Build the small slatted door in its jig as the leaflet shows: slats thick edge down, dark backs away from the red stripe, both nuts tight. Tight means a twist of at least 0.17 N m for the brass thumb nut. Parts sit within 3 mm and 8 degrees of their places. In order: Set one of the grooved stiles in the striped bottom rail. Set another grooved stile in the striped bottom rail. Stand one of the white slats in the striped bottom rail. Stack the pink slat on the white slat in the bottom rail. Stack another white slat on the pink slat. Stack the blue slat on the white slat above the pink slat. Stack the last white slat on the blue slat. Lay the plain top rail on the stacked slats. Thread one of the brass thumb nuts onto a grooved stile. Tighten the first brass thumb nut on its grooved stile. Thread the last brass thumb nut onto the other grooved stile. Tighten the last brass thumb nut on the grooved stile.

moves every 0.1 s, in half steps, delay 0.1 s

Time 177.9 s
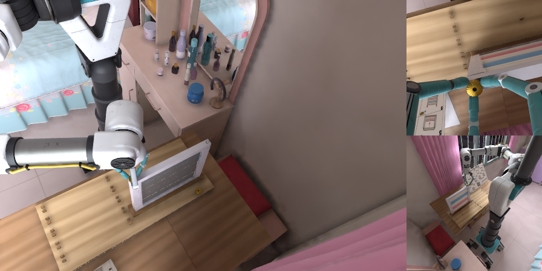C556 R474700338500600500599500483021t500484700i514509700m484508700e387628321

Rt500510497i487492495m517492495
R501498504498508500500t500512496i484492494m518491493
R501498504498546500500t500516494i479490491m523488490e500492500
R501498504500590500500t500516494i478490491m524488490
R503496504500622500500t500510496i484494494m517490493
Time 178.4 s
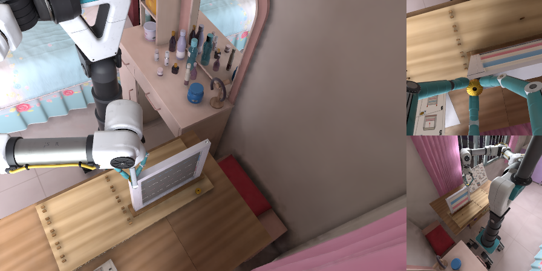C556 R474700338500600500598500478018t500485699i514507699m486508700e387628321

R500496502500638500500t500510497i484495494
R500496502500642500500
R500496502500644500500t500511497i482495494m518488493
R501498504500644500500
R501498504500644500500t500513495i479494492m520487491
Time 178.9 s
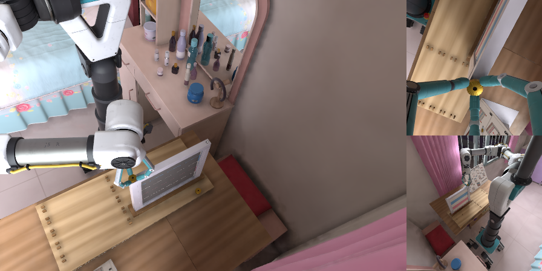C556 R474700338500600500540500408018t500485699i515507699m487508700e387629321

R501498504500644500500t500515494i477493491m522486490
R500496502498644500500t500516495i476493491m523486490
R498496502498644500500t500513496i478494492m521487491e496502501
R498498502498644500500t500515495i476493491m523486490
R498498502500644500500
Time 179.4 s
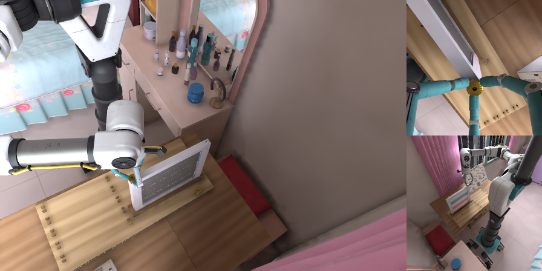C556 R474700338500600500442500419018t500485699i514507699m486508700e387631321

R498498502500644498500
R498498502500644500500
R498496502498644500500
R500498502500644500500
R501498504500644500500e496502501
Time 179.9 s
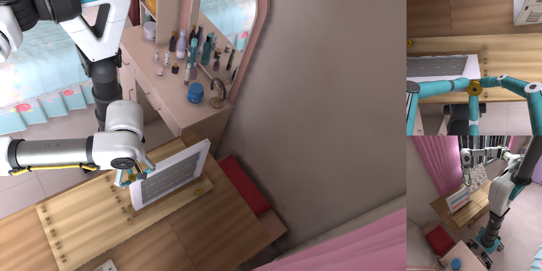C556 R474701338500600500400500508018t500485698i513508699m485507700e387633322

R501498504500644500500
R501496504498644500500
R501498504498644500500
R501498504500644500500
R501498504500644500500
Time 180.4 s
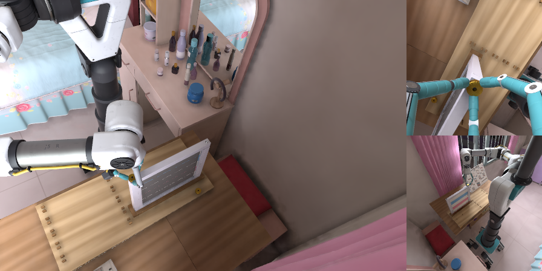C556 R474701338500600500456500590018t500486698i513508699m485507700e387634322

R503498504500644500500i477493491m525488490
R503498504500644500500
R503498505500644500500
R501496506500644500500
R503498505500636500500e500506502
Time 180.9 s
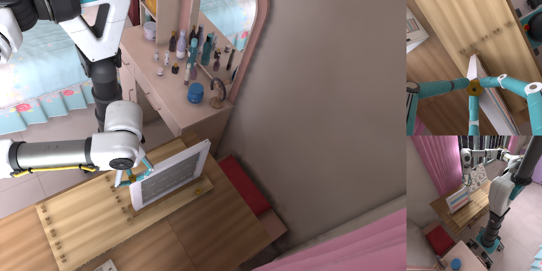C556 R474701338500600500554500584018t500486698i513508699m486508700e387637322

R503498504500598500500
R503498504500554500500
hold
hold
hold
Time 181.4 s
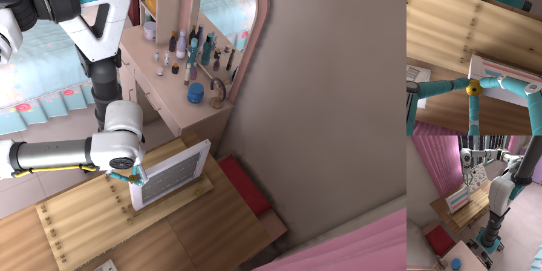C556 R474701338500600500594500535018t500485698i513508699m486508700e387637322

hold
R501496504500488500500t500507498i488497496m513494495
R501496504498472500500t500501500i500500501m500500501
R501496504498432500500t500499500i501500500m499501500
R503498504500392500500t500499500i502500500
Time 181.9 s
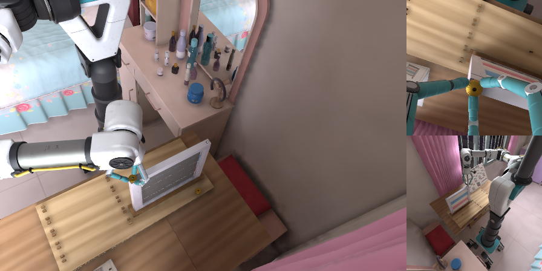C556 R474700338500600500590500543021t500484699i514509699m484508700e387637322

R503498504500364502500t500498499i502501499m500501499
R501498504500352502500t500498500i503502500m499502500
R501496504500350500500t500497500m498502500
R501496504500348500500t500498500i502501500m497502500
R500496502500348500500
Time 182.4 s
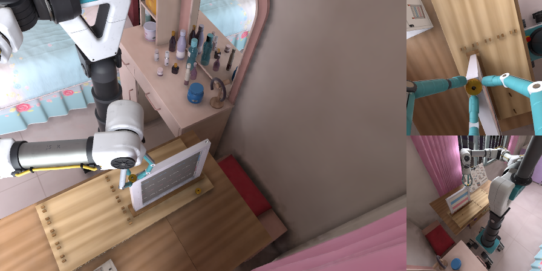C556 R474700338500600500515500599027t500480699i517510699m482510700e388636322

R500498502498348500500t500499500e491484498
R500498502500348500500t500499501i501500501m501500500
R500496502500348500500t500499501m501500500
R499498504500348500500
R499498504500348500500
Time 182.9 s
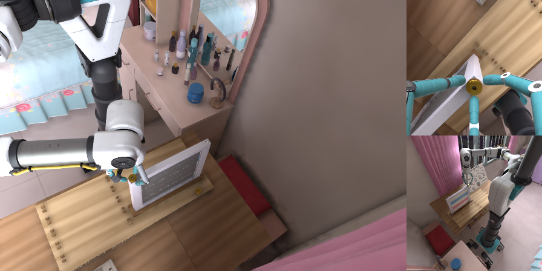C556 R474700338500600500419500559030t500478700i519511700m481511700e387633322

R501498504500348500500
R500498502500348500500
R500498502500348500500
R500498502500346500500e494488499
R501496504500346500500
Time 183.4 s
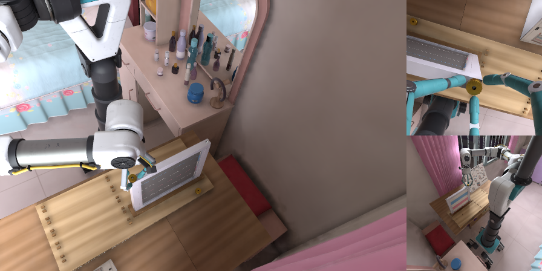C556 R474700338500600500410500456030t500478700i519511700m481511700e387632322

R501496504500348500500
R501498504500348500500
R500498502500348500500
R500498502500348500500
R501498504500348500500
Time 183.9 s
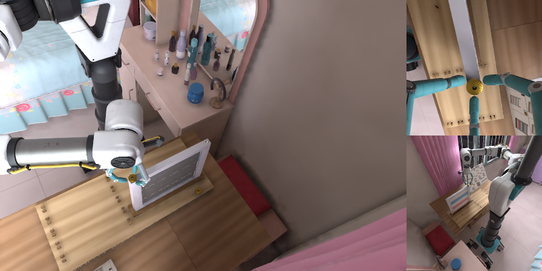C556 R474700338500600500498500400030t500478700i519511700m481511700e387630321

R501498504500348502500e496488499
R501498504500348502500t500503500i497498500m503498500
R501498504500348502500t500505500i495497500m505497500
R501498504500356500500t500505500i495497500m505497500
R500496502500396500500t500505500i495497500m505497500
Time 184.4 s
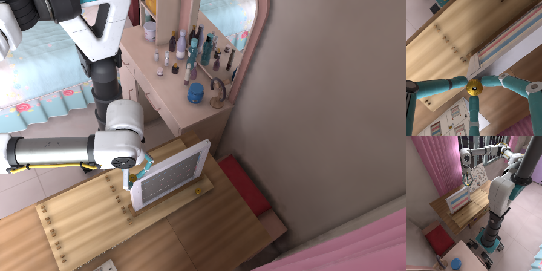C556 R474700338500600500588500452023t500482700i515509700m485509700e387628321

R500498502500442500500t500501500i497498499m503499499
Rt500505498i493495497m509496497
Rt500509496i488492494m514494494
Rt500511496i486491494m516493494
hold
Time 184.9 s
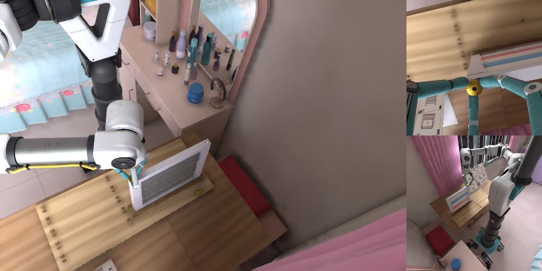C556 R474700338500600500599500485019t500484699i513508699m485507699e387628321

R501496504500520500500t500515495i480488492m522490491
R501496504500554500500t500517494i478487491m524489490
R501496504500584500500
R500496502498602500500i477489490
R501496504498608500500t500513496i479493492m519487492
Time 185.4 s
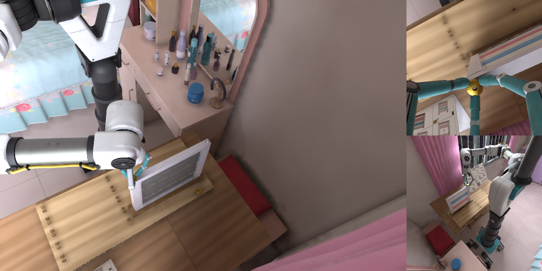C556 R474701338500600500590500456018t500485698i515506699m487509699e387628321

R501496504498610500500t500510497i481496494m515488494
R501496504500612500500e492498500
R501496504500612498500
R500498502500612498500
R498498502500612500500
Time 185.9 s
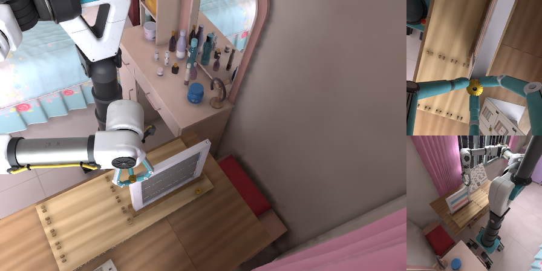C556 R474700338500600500531500405018t500485699i514507699m486508700e387629321

R498498502500612500500
R498498502500612500500
R498498502500612500500t500513496i479494492m519489492
R498496502500612500500t500515495i477493491m521487491
R500496502498612500500t500516494i475492490m523486489
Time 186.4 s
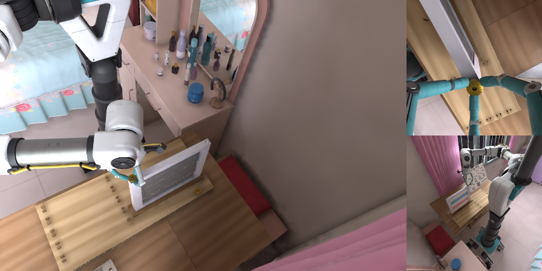C556 R474701339500600500454500411018t500485699i514507699m486508699e387630321

R500498502498612500500
R500498502498612500500
R498496502500612500500m523486490
R498496502500612500500e496500501
R498496502500612500500
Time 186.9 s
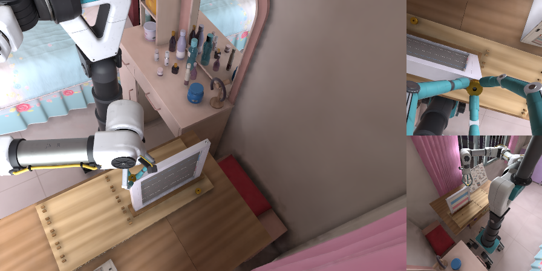C556 R474701338500600500404500472018t500485698i513508699m486508699e387632322

R501498504500612500500
R501498504500612500500
R501498504498612500500
R501496504498612500500
R501496504498612500500
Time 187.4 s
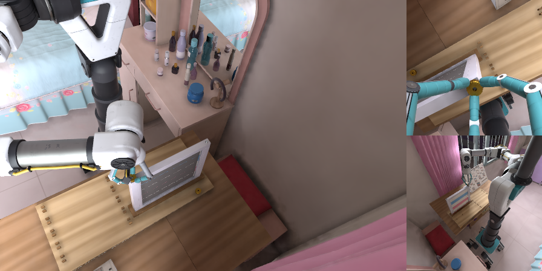C556 R474701338500600500413500550018t500486698i513508699m486508699e387633322

R501498504500612500500t500515495i474493490
R501498504500612500500
R501498504500612500500t500509498i480498494m515488493
R501498504498612500500t500510497i478497493m517486492
R501498504498612500500t500513496i475496491m520484490e496504501
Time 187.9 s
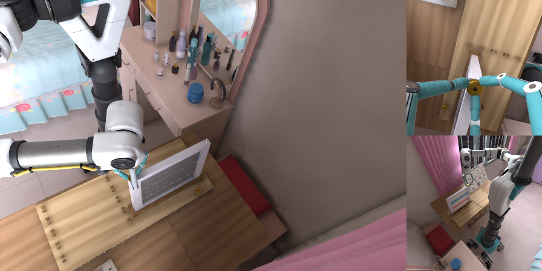C556 R474701338500600500475500597018t500486699i514507699m487510699e387635322

R501498504500600500500t500515495i472496490m522482489
R503498504500576500500
R503498504500556500500t500514495i470499490m519479490
R501498504500486500500i469501490m517477490
hold
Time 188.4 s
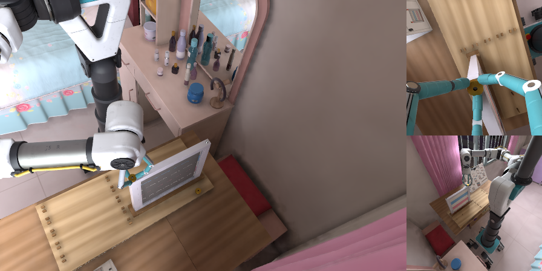C556 R474701338499600500533500595018t500486698i515504699m489512699e388636322

hold
Ri471501490m518477490
hold
R503498504498504500500
R503496504498512500500
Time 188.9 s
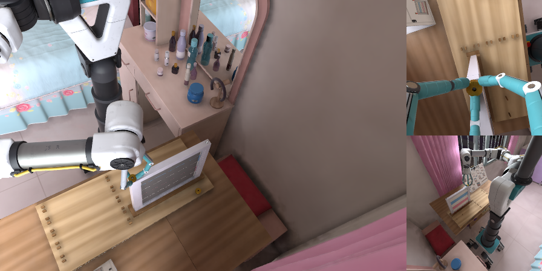C556 R473701338500600500517500598017t500486698i514506699m486509699e387636322

R503494505500518500500
R503494505500516500500
Rm519477489
hold
hold
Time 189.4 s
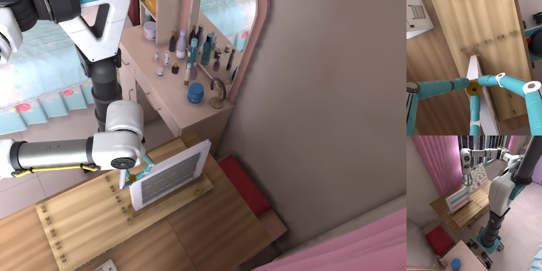C556 R474701338499600500525500597018t500486698i514505699m487510699e388636322

R503496504500476500500i472501490m518476489
R503496504500452500500
R503496504500444500500
R503494504500452500500t500511497i482496494m516485493
R503494504500470500500t500504499i494499499m507496498
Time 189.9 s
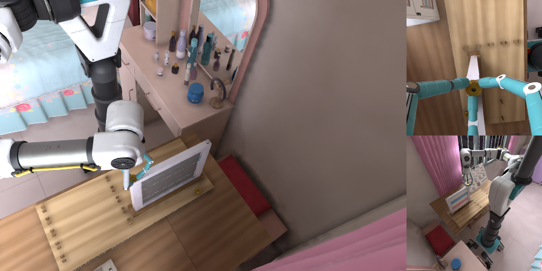C556 R473701338499600500502500600018t500485699i511508699m484506699e388635322

Rt500499500i502499500m502502500
R503496505500494500500i503499500m501503500
Rt500499500i503500500m500502500
Rt500498500i502500500m499502500
Rt500495500i505503500m496503500
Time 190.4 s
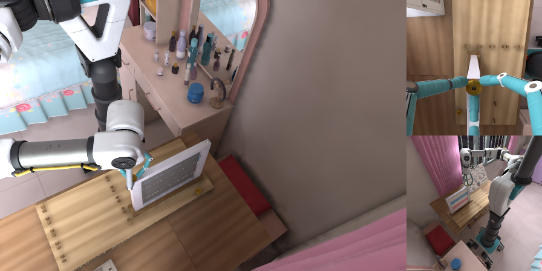C556 R474700338499600500492500600023t500482699i516507700m484509700e388635322

Rt500493500i505504500m496503500
Rt500496500
Ri501502500
R500486502
R502466502
